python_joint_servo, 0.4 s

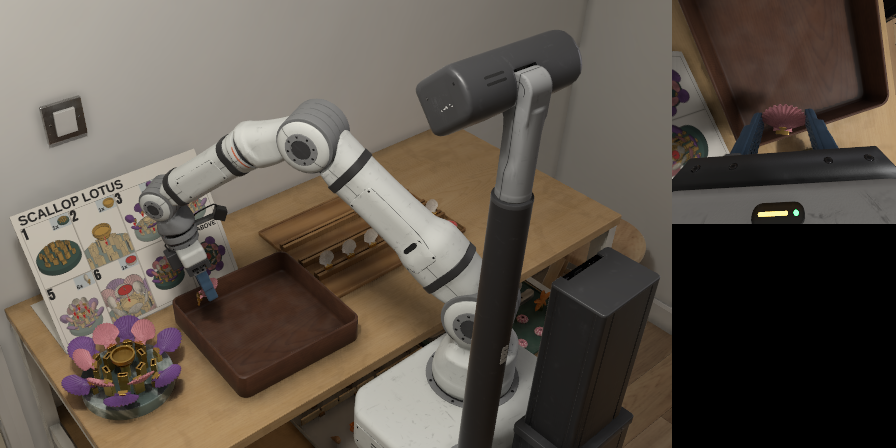R joints -28 44 85 -6 67 134, 563 239 129, -19 -21 -96, -96 25 14, 51. Torso joints 512. Base. Camera -575 844 1205, 62 -52 -59, -64 -77 0
arm.servo_j([-0.481, 0.761, 1.486, -0.102, 1.164, 2.344])
arm.gripper.move(0.051)
torso.move(0.512)
base.move(0.000, 0.000, 0.000)

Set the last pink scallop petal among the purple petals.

arm.servo_j([-0.693, 0.927, 1.185, -0.150, 1.504, 2.654])
arm.gripper.move(0.042)
